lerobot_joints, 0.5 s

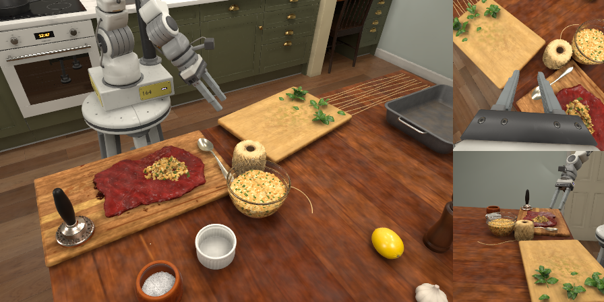R joints -18 9 -10 127 61 32 92, 449 175 165, 34 49 -80, 75 -66 -9, 40. Torso joints 336. Camera 1155 -205 641, -67 39 -64, 49 87 2
{"j1.pos": -18.2, "j2.pos": 9.3, "j3.pos": -9.7, "j4.pos": 126.8, "j5.pos": 60.7, "j6.pos": 31.6, "j7.pos": 92.1, "grip.pos": 50, "t1.pos": 335.7}

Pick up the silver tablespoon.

{"j1.pos": -37.0, "j2.pos": 8.3, "j3.pos": -22.1, "j4.pos": 129.0, "j5.pos": 27.7, "j6.pos": 15.5, "j7.pos": 153.0, "grip.pos": 46, "t1.pos": 335.7}
